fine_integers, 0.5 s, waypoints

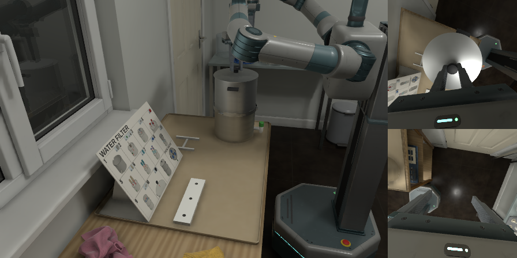R 525 -470 405, 0 0 -100, 0 -100 0, 128. L 536 86 353, 0 0 -100, -88 -48 0, 32. Base. Camera 363 1464 790, 24 -84 -48, -97 -25 -3
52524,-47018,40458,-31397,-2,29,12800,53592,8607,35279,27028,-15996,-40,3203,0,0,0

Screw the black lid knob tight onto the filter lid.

52550,-47017,40451,-31407,-2,39,12800,53612,8650,35297,27048,-15978,-44,4296,6,20,-1
